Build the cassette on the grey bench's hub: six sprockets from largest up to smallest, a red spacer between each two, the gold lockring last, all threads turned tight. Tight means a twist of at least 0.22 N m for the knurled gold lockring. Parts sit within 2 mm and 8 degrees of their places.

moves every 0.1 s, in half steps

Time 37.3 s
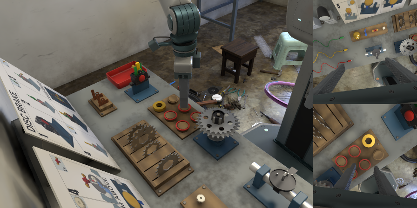C540 R511631407500600501514499599057e497537486 L564565308500600500449500586128e647514300

hold
hold
R499512503
R499526503
R499538503
R501536502
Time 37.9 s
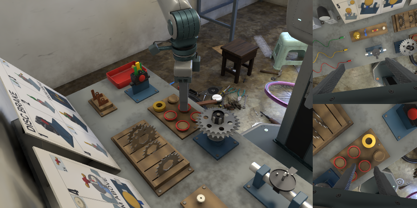C540 R511635407500600501514499599057e496539486 L564565308500600500449500586128e647514301

R501528502
R501518502
hold
hold
hold
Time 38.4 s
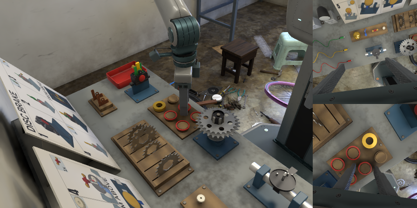C540 R511639407500600501514499599057e496542485 L564565308500600500449500586128e647514301

R502500503500500500476
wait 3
R499498503
hold
hold
R501474502
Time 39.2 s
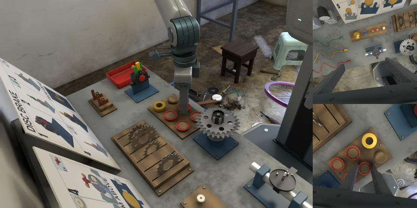C540 R511639407500600501513499599042e496542485 L564565308500600500449500586128e647514301

R503444501
R506410494498504501500e511446503
R514390484500508500500
R525388461500512500500
R541400437500514500500
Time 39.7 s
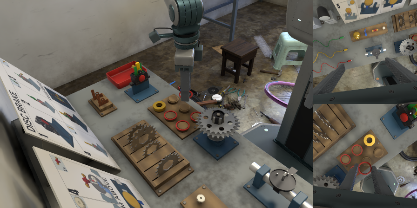C540 R512624405500600500516500599042e498532485 L564565309500600500449500586128e647514301

R554426412500514500500
R563448397500514500500
R565466389500514500500
R566476390499512498500
R558492405497510499500
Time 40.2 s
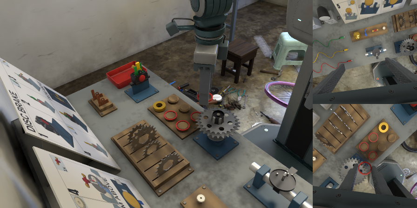C540 R525610382500600501527499596042e506525463 L564565308500600500449500586128e647514301

R546506426
R529516456498504501500
R513516480
R504512495
hold
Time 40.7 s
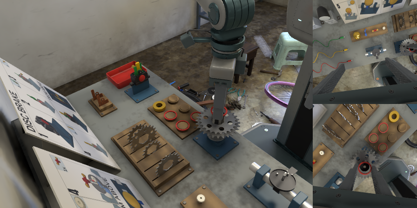C540 R531613372500600501531499595042e510527452 L564565308500600500449500586128e647514301

hold
R502498503
hold
hold
R500508504
R499520503e500510496
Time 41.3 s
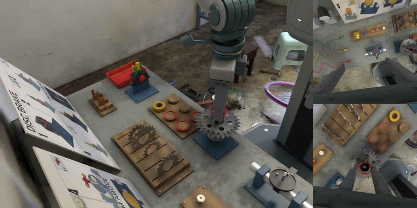C540 R531614372500600501530499595042e510527452 L564565308500600500449500586128e647514301

R499530503
R499534503
R500530504
R500520504500500500512
R500510504
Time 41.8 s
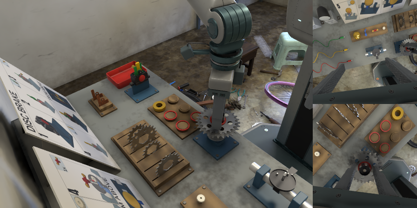C540 R531620372500600501530499595054e510530451 L564565308500600500449500586128e647514301

hold
R501500502
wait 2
R499472503496504498540
R490446504494508494540
R458436500487518482540
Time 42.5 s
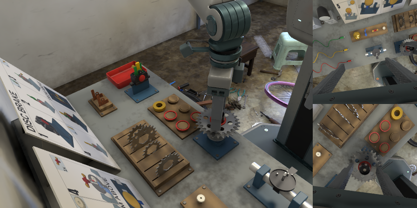C540 R531617372501600499532500595087e509529453 L564565308500600500449500586128e647514301

R423446498479528471517
R390472498474538462500
R374492494469542458500
R368506493469542458500
R365510492467544459500
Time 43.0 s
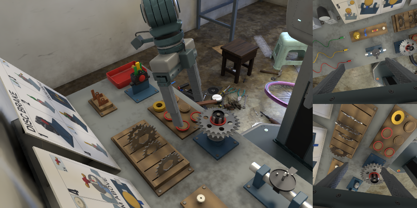C540 R509611370524595478556504583104e500540470 L563565309500600500449500586128e647514301

R368512493467544459500
R371516493468542461500
R385524494475534468500
R408530496481526477500
R444530497490516487500
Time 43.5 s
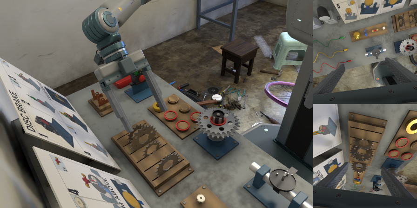C540 R483615368538579452578501563104e496558477 L563565309500600500449500586128e647514301

R474526500
hold
hold
hold
hold
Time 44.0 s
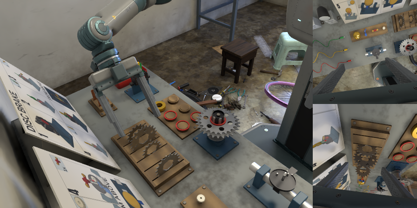C540 R479619368538577449580500560104e496561477 L564565308500600500449500586128e647514301

R501520502
R501544502
R501562502
R499564503498500501500
R499552503
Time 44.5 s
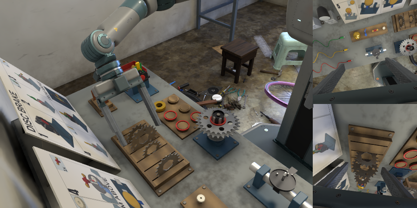C540 R479629368538577449580500560104e496566476 L564565308500600500449500586128e647514301

R502536503
hold
R502506503
hold
R501500502500500500475
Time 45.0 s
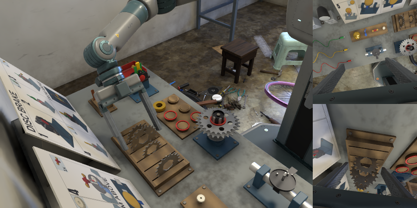C540 R479633368538577449580501560104e497569476 L564565308500600500449500586128e647514301

R501498502
hold
hold
hold
R502496503500500500492
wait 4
R501470502499498503500
R502442503501494509500
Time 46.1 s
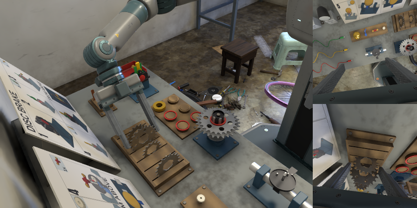C540 R479632368538577449580501561087e497569476 L564565308500600500449500586128e647514301

R507420503506484525500
R509416504512474542500
R521420503515466554500
R530428503518464559500
R544440506518464559500
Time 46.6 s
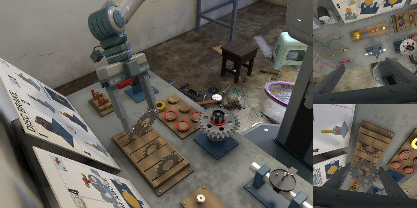C540 R482616368521590461564517575087e497550475 L564565308500600500449500586128e647514301

R554450507518464559500
R562464509518464559500
R569474509515462559500e529410470
R574484508517462558500
R574488508517464558500
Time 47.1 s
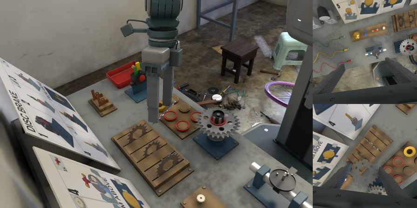C540 R495608369488596475530528591087e502529471 L564565308500600500449500586128e647514301

R575490507518464559500
R575490507516464560500
R575490507518464559500
R575490507517464558500
R575492507517464558500
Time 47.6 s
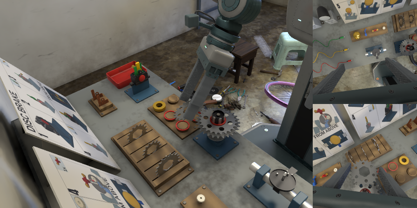C540 R511607370453585478493521598087e513514457 L564565308500600500449500586128e647514301

R577494506515464559500
R577500506517464558500
R575508507516468552500e588486396
R560520505511478536500
R541528505505488520500
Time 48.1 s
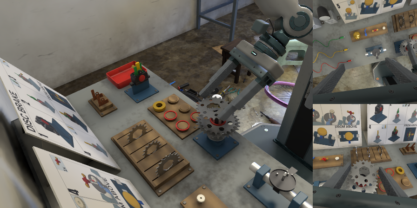C540 R526608371429564472464501593087e530508437 L564565308500600500449500586128e647514301

R519526504
R508518505e492530486
Re486524497
hold
hold
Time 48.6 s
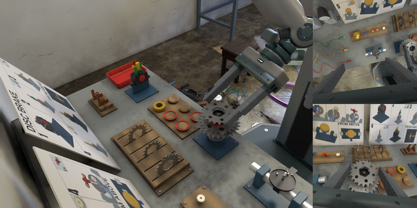C540 R529611371427562471462499593087e531513433 L563565309500600500449500586128e647514301

hold
R502500503
R500504504498500501500
R499508503
R499508503
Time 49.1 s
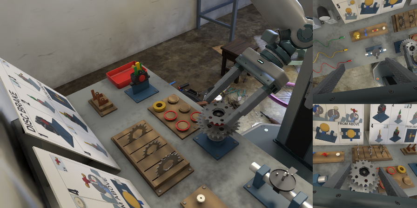C540 R529612371427562471462500593087e531514433 L564565308500600500449500586128e647514301

R501508502
R502506503
hold
R501502502
hold
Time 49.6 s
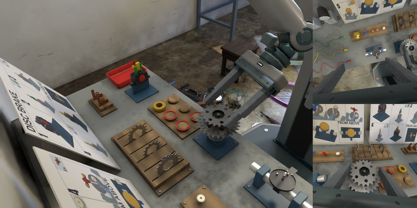C540 R529614371427562470462500593087e530515432 L564565308500600500449500586128e647514301

hold
hold
R500508504e490516499
R500516504e483532499
R499520503e478540499
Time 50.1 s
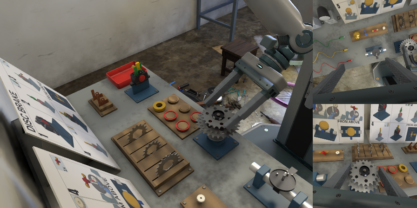C540 R529615371427562470462500593087e529517432 L564565308500600500449500586128e647514301

R499516503500498500512e479538501
Re485526502
hold
hold
hold
hold
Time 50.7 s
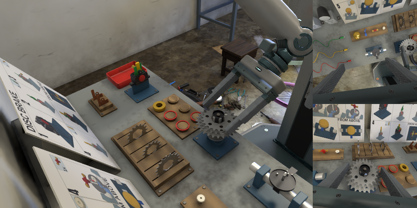C540 R529618371427562470461499592099e527522432 L564565308500600500449500586128e647514301

R499476506501502497500
R492456510501506490460
R472452527501514476460
R453464546504522462460e435472604
R438486560504528450500e422492621
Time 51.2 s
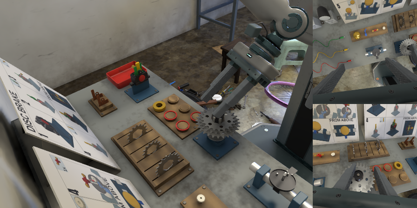C540 R524611376435573478470503595057e521517442 L564565308500600500449500586128e647514301

R430502565506530445500e421508627
R428514566507530444500
R428518566507530444500
R431524567507530444500
R433530566507530444500
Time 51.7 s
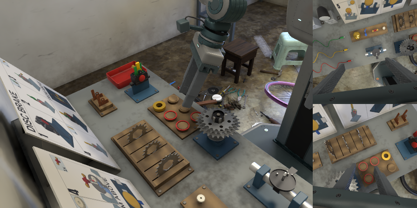C540 R510614388464593492492505600057e506521468 L564565308500600500449500586128e647514301

R440546559507530444500
R450560548507528446500
R466568533505522459500
R479568520503516475500
R493554511501508487500
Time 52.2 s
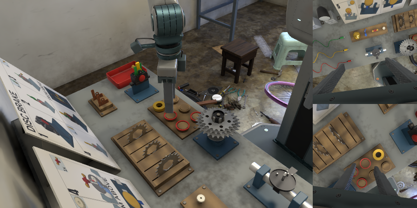C540 R499628397499600501513499599057e498537479 L563565308500600500449500586128e647514301

R499534506
R502516503
hold
hold
hold
hold
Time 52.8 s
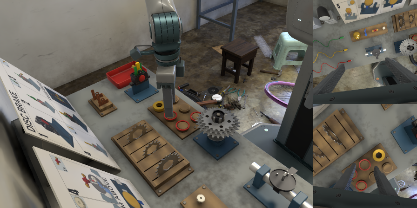C540 R499631398500600501513499599057e497541479 L564565308500600500449500586128e647514301

R499512503
R499526503498500501500
R499536503
R499534503e499516491
R501526502
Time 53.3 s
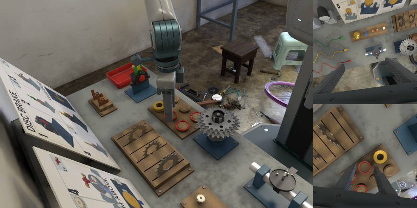C540 R499637398500600500513500599057e497543479 L564565308500600500449500586128e647514301

R501518502
hold
hold
hold
R501498502500500500476
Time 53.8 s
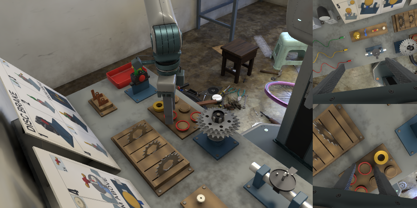C540 R499639398500600500513500599057e497544478 L564565308500600500449500586128e647514301

hold
hold
hold
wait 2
R502472503
R504444502500502500500
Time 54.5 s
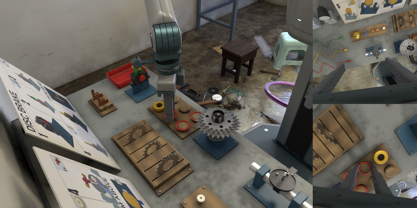C540 R499637398500600500513500599042e497544478 L564565308500600500449500586128e647514301

R508408497500506500500
R520390490500510500500
R539388471500512500500
R562400452500512500500
R583426436502512499500
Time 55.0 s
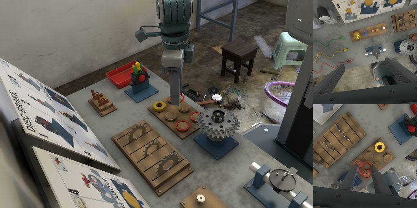C540 R504617393499600500520500598042e500532476 L564565309500600500449500586128e647514301

R597450425500512500500
R606468420500514500500
R606476420500512500500e544478404
R591490431499510498500e540488414
R572506446499508498500
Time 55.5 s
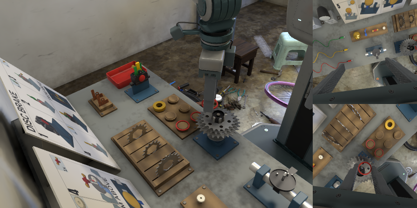C540 R527610375499600501529499596042e508525457 L564565308500600500449500586128e647514301

R544518468
R522518486
R506512499
hold
hold
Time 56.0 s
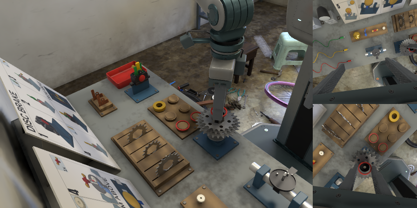C540 R531613372500600501531499595042e510526452 L563565309500600500449500586128e647514301

hold
R499508503
R499516503
R499526503
R499526503
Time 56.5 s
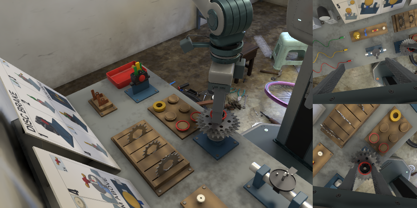C540 R531615372500600501531499595042e510528452 L564565308500600500449500586128e647514301

R502524503
R502516503500500500512
R502508503
hold
hold
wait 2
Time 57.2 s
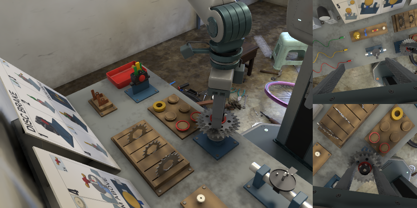C540 R531619372500600501531499595054e510530451 L564565308500600500449500586128e647514301

R497474499496504498538
R490452495493508493500
R466444479486520481500
R443456465479530471500
R421480448472538463500
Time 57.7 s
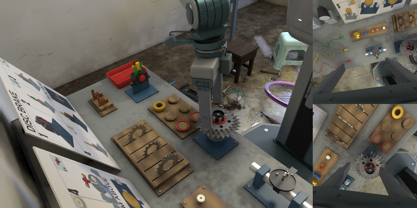C540 R526611369509599494540502592092e507530456 L564565308500600500449500586128e647514301

R411498440470540460500
R407510438469542458500
R406512436469544458500
R409518437467544459500
R414524438470542462500
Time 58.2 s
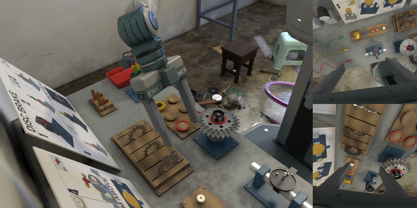C540 R505613353534587463570503572092e501548461 L564565308500600500449500586128e647514301

R428538448474534469500
R445544461481526477500
R469542477
R486530490492508495500
hold
